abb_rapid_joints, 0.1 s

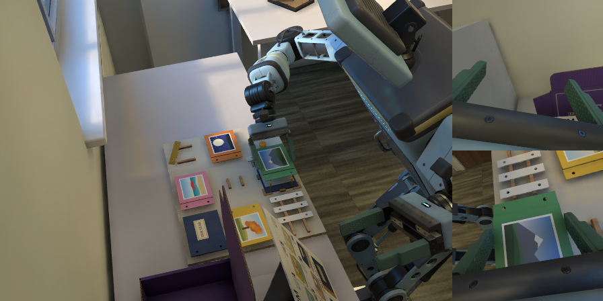R joints 70 65 -56 129 -83 54 -42, 378 -150 850, 0 73 -69, 100 -1 0, 97. L joints 49 64 42 136 -120 82 1, 430 465 1247, 99 7 -8, 3 -90 -44, 110. Torso joints 374. Base. Camera 693 872 1855, -12 -74 -66, -97 23 -8
T_ROB_R: MoveAbsJ [69.9,65.3,-55.9,128.9,-83.2,54.2,-41.5], vmax, fine, tool0;
T_ROB_R: g_MoveTo 97.3;
T_ROB_L: MoveAbsJ [48.9,63.6,41.8,136.0,-120.3,82.1,1.4], vmax, fine, tool0;
T_ROB_L: g_MoveTo 110.0;
Set_torso [374.4];
Set_base [0.0,0.0,0.0];

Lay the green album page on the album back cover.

T_ROB_R: MoveAbsJ [69.6,64.2,-56.5,128.8,-84.9,54.0,-40.5], vmax, fine, tool0;
T_ROB_R: g_MoveTo 87.5;
T_ROB_L: MoveAbsJ [48.9,63.6,41.8,136.0,-120.2,82.1,1.3], vmax, fine, tool0;
Set_base [0.0,-0.1,0.0];
